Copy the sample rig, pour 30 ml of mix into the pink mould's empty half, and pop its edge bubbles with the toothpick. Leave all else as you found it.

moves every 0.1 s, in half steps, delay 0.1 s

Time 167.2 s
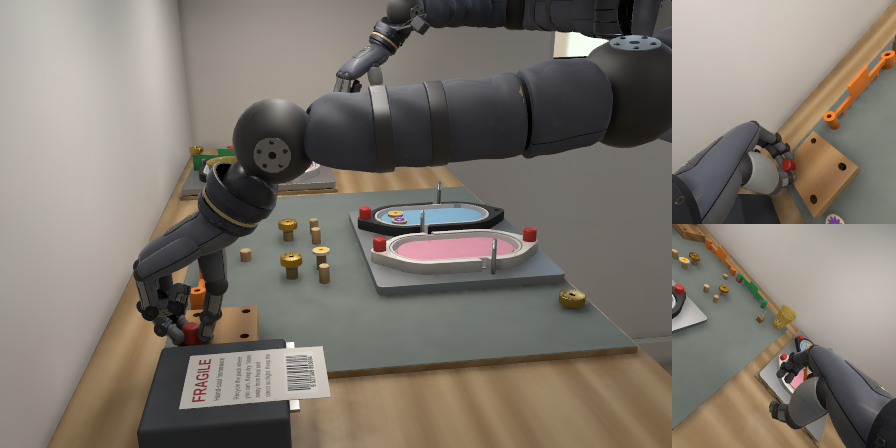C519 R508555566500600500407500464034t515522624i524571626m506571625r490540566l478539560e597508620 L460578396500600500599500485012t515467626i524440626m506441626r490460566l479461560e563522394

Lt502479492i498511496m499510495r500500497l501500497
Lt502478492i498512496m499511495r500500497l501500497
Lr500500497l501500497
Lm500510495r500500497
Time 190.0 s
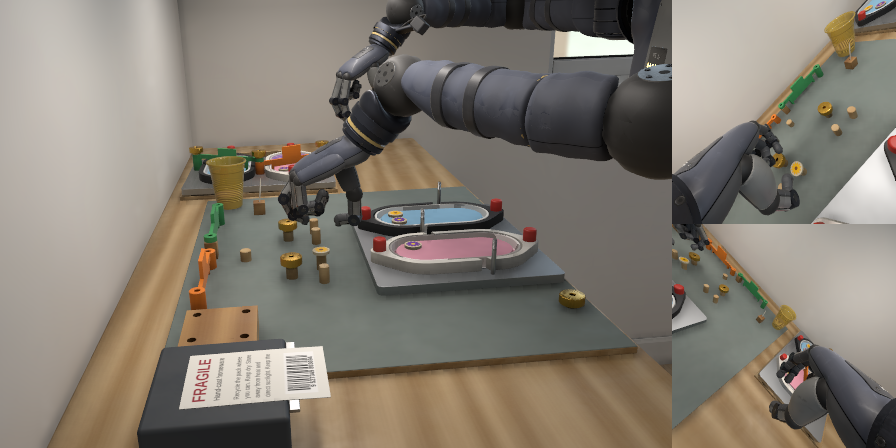C519 R508555566500600500407500464034t515522624i524571626m506571625r490540566l478539560e597507620 L491575455496600501599504485019t517477606i517429608m506457574r490459566l479461559e568528387

L502510499
hold
hold
hold
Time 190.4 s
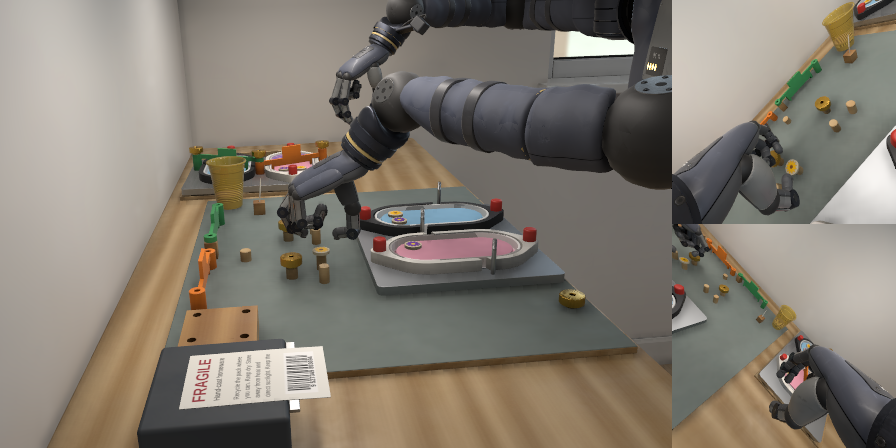C519 R508555566500600500407500464034t515522624i524571626m506571625r490540566l478539560e597507620 L491578455496600500599504484019t517477606i517429608m506457574r490459566l479461559e568530388

L500514500
L500530500
L501534502
L503528500
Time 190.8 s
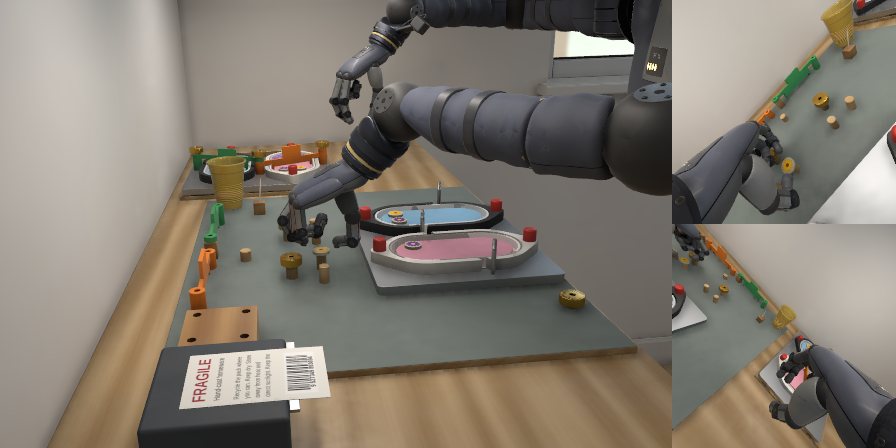C519 R508555566500600500407500464034t515522624i524571626m506571625r490540566l478539560e597507620 L491582455496600501599504484019t517477606i517429608m506457574r490459566l479461559e568531388

hold
L500504500
L500500500
Lt500495500i500505500
hold
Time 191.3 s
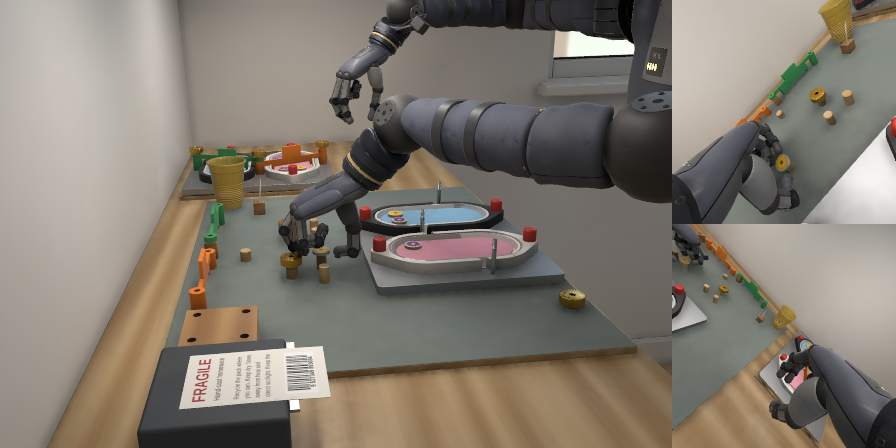C519 R508555566500600500407500464034t515522624i524571626m506571625r490540566l478539560e597507620 L491585455496600501599504485019t517477606i517429608m506457574r490459566l479461559e569533388

Li501505500
Li501505500
Lt501499500i501505500
hold
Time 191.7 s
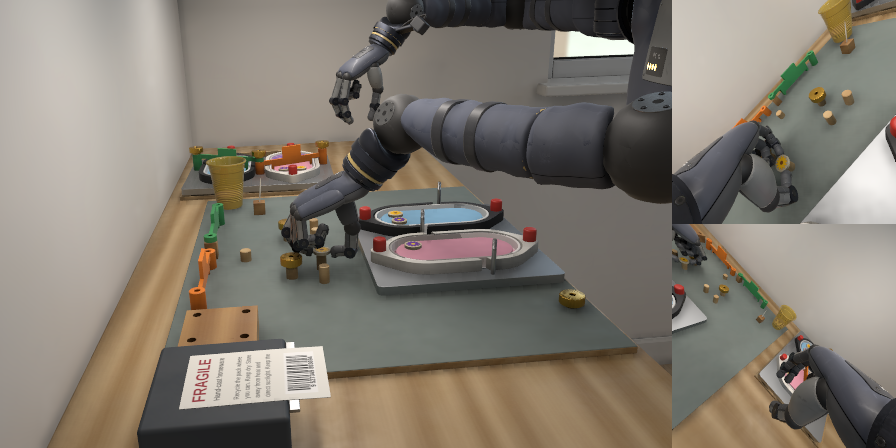C519 R508555566500600500407500464034t515522624i524571626m506571625r490540566l478539560e597507620 L491585455496600501599504484012t517472606i518435608m506457574r490459566l479461559e569533388

Lt500500499i500502498m500500499
Lt499498499i500502498m500500497r500500497l500500498
Lt499497499i500504498
Lt500497499m500500497l500500497
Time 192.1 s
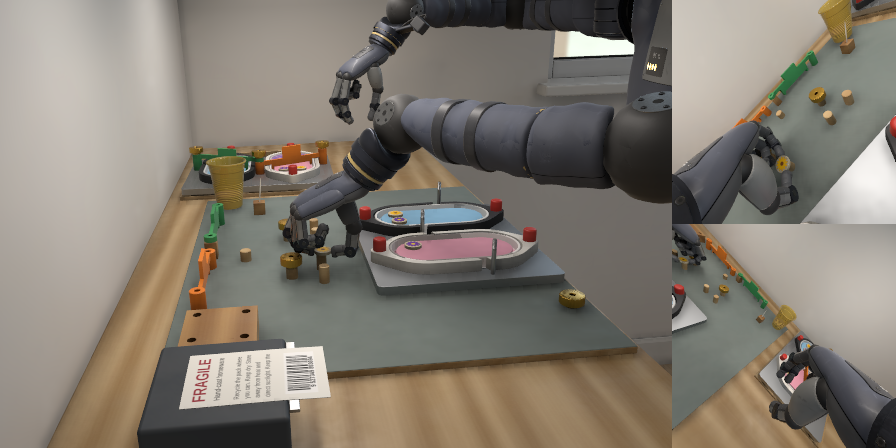C519 R508555566500600500407500464034t515522624i524571626m506571625r490540566l478539560e597507620 L491585455496600500599504484011t517473606i518437607m506457573r490459565l479461559e569533388

Lm500500497r499500497
Lm500500497l501499498
Lm500500497r500500497l500499498
L500484500
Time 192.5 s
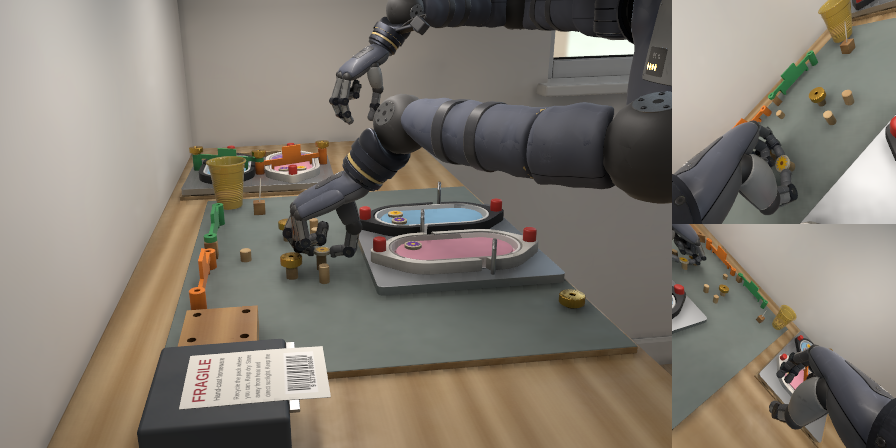C519 R508555566500600500407500464034t515522624i524571626m506571625r490540566l478539560e597507620 L491585455496600500599504485010t517471606i518437608m506457569r490460561l479461556e569533388

L500456500
L507438499500504500500m500499499r500499499l500499499e495466488
L520436496500510500500e502462477
L543452492499522498500
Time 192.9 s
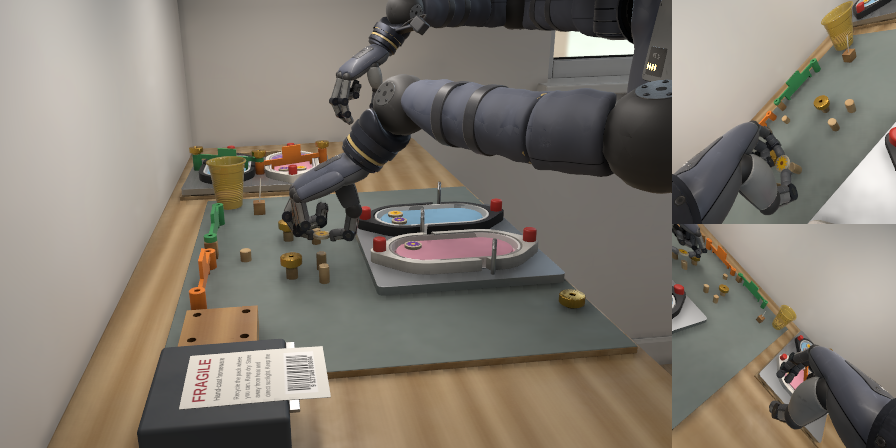C519 R508555566500600500407500464034t515522624i524571626m506571625r490540566l478539560e597507620 L492577455496600501599504483010t518471606i518437608m506456567r490459560l478460554e568529387

L569476488497536497500
L589492487499548496500
L602498486499556496500
L599502486499554496500
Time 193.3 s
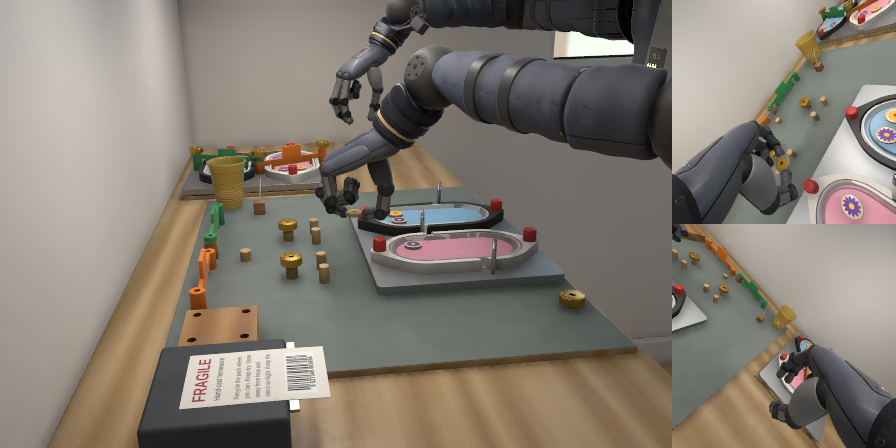C519 R508555566500600500407500464034t515522624i524571626m506571625r490540566l478539560e597507620 L505571453497600500592502460010t518471606i518437608m506456566r490459559l478459554e575525376

L583508489499546496500
L556520494500532497500e530496474
L530536498500516497500
L511534498
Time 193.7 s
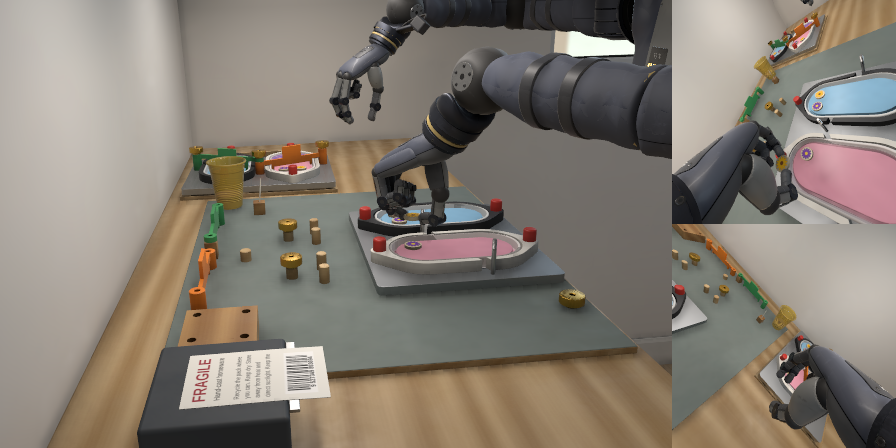C519 R508554566500600500407500464034t515522624i524571626m506571625r490540566l478539560e597507620 L523572450499600500574501432010t518471606i518437608m506456566r490459559l478459554e585524367

L503518500
L500504500
hold
hold
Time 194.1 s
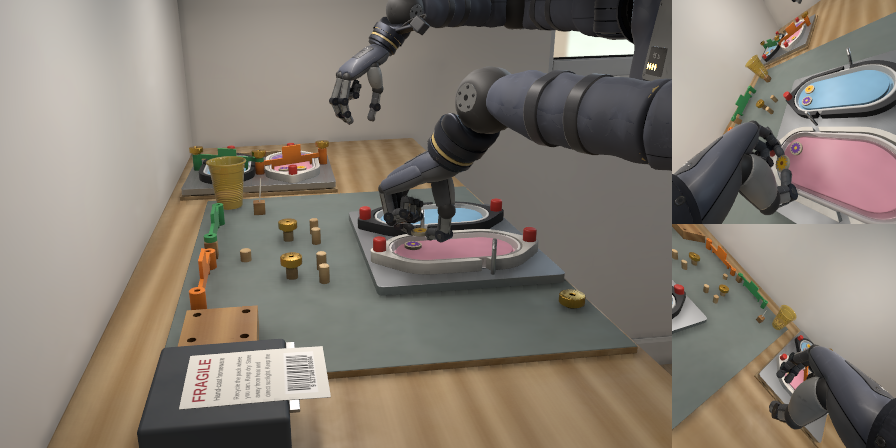C519 R508555566500600500407500464034t515522624i524571626m506571625r490540566l478539560e597507620 L524577450500600500572500431010t518471606i518437608m506456566r490459559l478459554e586526367

hold
L503514500
L506528500
L504532499
L500526500
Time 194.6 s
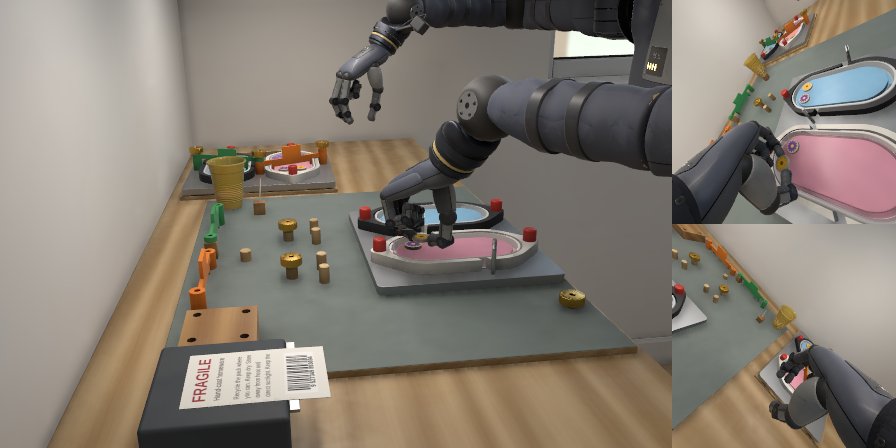C519 R508555566500600500407500464034t515522624i524571626m506571625r490540566l478539560e597507620 L525580450500600500572500431010t518471606i518437608m506456566r490459559l478459554e586527367

L500516500
hold
hold
Li500502500
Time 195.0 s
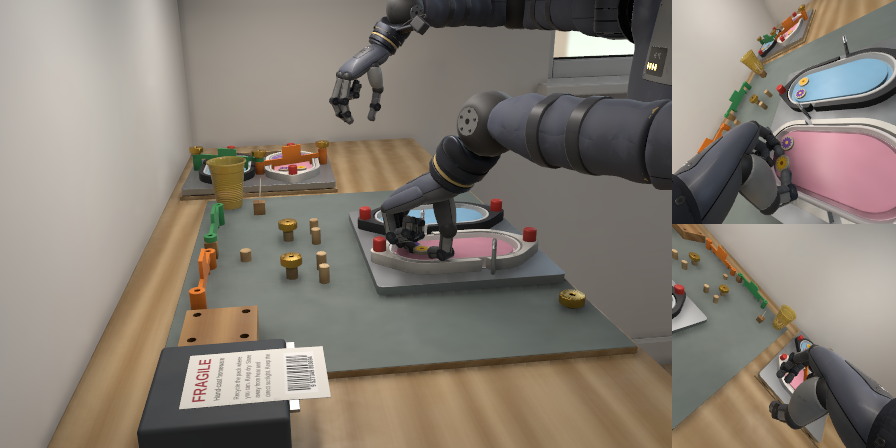C519 R508555566500600500407500464034t515522624i524571626m506571625r490540566l478539560e597507620 L525583450500600500572500431010t518471606i518437608m506456566r490459559l478459554e586529367

Lt500501500i500501500
Lt500502500i500499500
Lt500503501i500497500
Lt500502500
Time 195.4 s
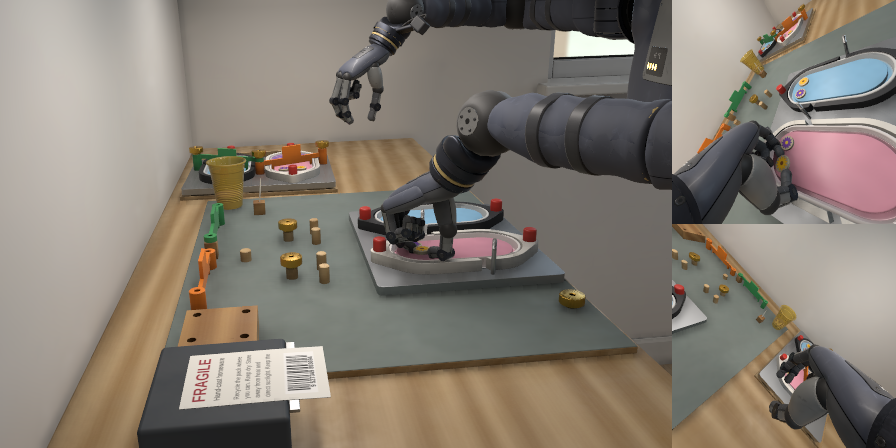C519 R508555566500600500407500464034t515522624i524571626m506571625r490540566l478539560e597507620 L525583450500600500572500431011t518472606i518436608m506456566r490459559l478459554e586529367

hold
Lt500502500
hold
L500498500t500503501
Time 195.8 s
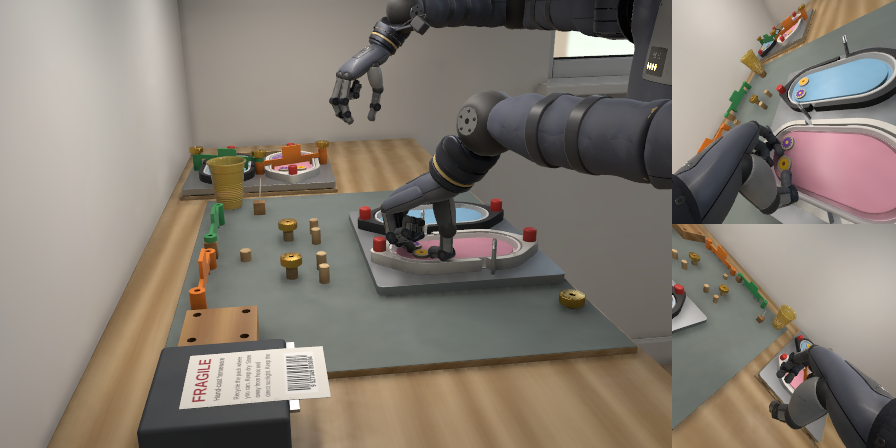C519 R508555566500600500407500464034t515522624i524571626m506571625r490540566l478539560e597507620 L525583450500600499572500431013t517473605i518434608m506456566r490459559l478459554e586529367

L500480500
L500456500
L500434500t500499500i500499499m500501503r500500502l500500502
L500426500t500498500m500501505r500501505
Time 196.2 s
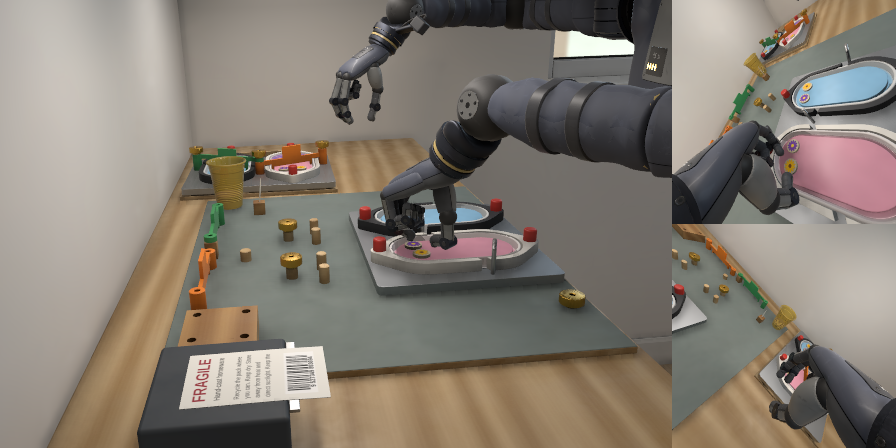C519 R508555566500600500407500464034t515522624i524571626m506571625r490540566l478539560e597507620 L525577450500600500572500431016t517475606i518434608m506456566r490459559l478459554e586527367

L500438500m500500506
L500460500m500500505r500501504l500500502
L500480500
Lr500500502l500500502
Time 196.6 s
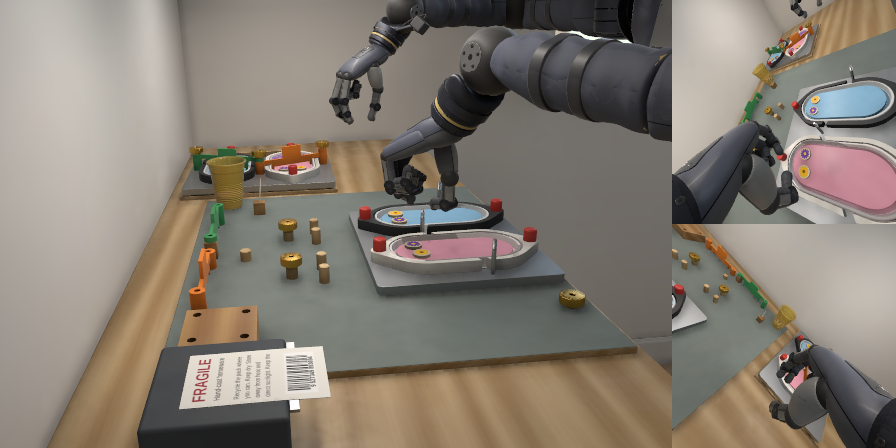C519 R508555566500600500407500464034t515522624i524571626m506571625r490540566l478539560e597507620 L525566450500600500572500431014t517473606i518433607m506456573r490460565l478459556e585522366

Ll501502503
hold
Li500500501l500501501
Lt500502504i499496506m500500504
Lt500512514i500484515m499495523
